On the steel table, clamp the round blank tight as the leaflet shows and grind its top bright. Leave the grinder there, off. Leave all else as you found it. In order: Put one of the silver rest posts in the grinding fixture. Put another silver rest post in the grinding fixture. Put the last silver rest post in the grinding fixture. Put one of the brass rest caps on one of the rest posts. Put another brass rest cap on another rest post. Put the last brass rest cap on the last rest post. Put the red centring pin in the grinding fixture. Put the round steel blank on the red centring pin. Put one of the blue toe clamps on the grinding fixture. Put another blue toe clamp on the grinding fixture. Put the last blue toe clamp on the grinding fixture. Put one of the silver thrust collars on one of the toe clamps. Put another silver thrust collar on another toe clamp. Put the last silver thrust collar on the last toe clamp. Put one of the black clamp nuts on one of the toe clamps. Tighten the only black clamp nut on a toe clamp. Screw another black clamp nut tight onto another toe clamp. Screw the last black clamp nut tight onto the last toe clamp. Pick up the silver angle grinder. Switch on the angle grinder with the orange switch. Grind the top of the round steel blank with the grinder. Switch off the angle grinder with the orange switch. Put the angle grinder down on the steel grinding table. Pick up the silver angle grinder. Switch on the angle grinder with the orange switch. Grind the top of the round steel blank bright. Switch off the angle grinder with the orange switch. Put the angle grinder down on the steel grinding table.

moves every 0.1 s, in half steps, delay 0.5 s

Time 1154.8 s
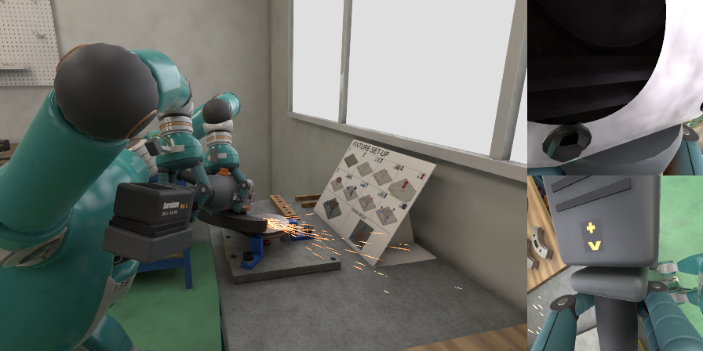C515 R463555389513592462405523521000t500492641i512500643m488499643e460500337 L475566431510589455596479480039t500530644i512475644m488474645e464515531

R506486503 L507508504
R506486503 L507508504
R507484502 L510508505
R507484502 L511508503
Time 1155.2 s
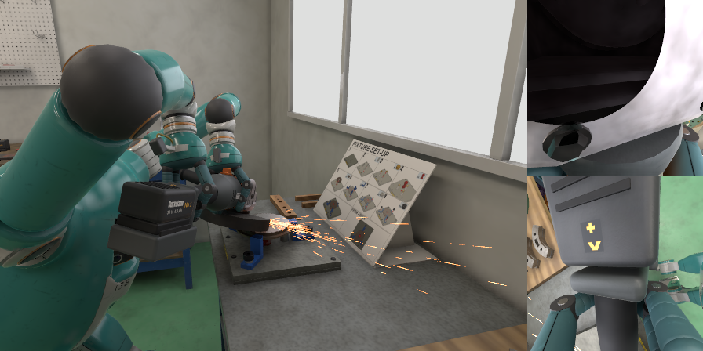C515 R464555391513592462405523521000t500492641i512500643m488499643e461500338 L477566432510589455596479480039t500530644i512475644m488474645e464516532

R506484500 L511504503499504501500
R502472496506500497500 L507482502504504496500
R497460494510500493500 L504462502510502493500e498474483
R495468491509500495500 L499462501e495480491
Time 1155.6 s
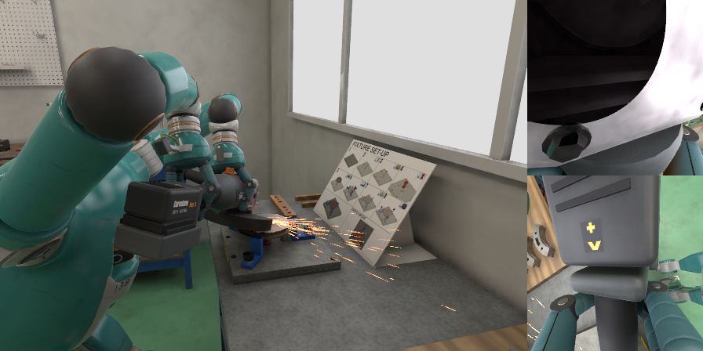C515 R466555391513592462405522521000t500492641i512500643m488499643e462500339 L478566432510589455596480480039t500530644i512475644m488474645e464516533

R494484494 L494476506501502499500e494492500
L497488508e497500503
Le496498501
hold
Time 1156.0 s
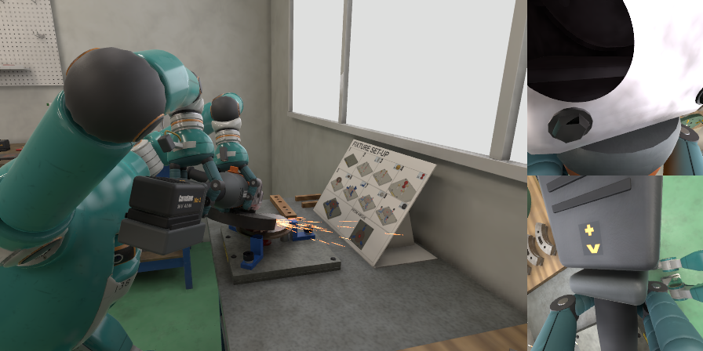C515 R468551391516592466406525522000t500492641i512499642m488500643e460500337 L481564432512590458595478479039t500530644i512474644m488474645e464514530

R494490497
hold
hold
hold
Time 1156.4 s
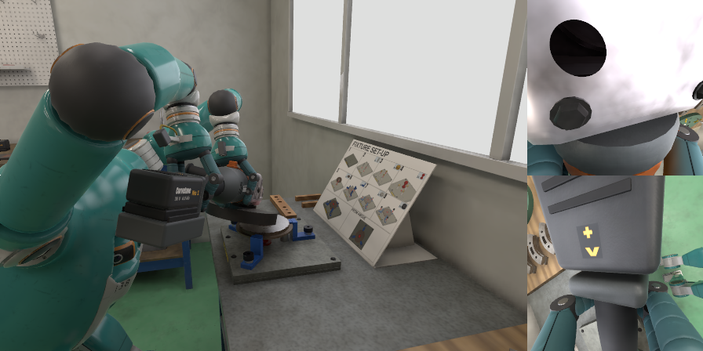C515 R468550391517593467406525522000t500492641i512499642m488500643e460500336 L481562432513590459595477479039t500530644i512474644m488474645e464513530

hold
hold
R500486494 L501482504
R505478490 L507474499
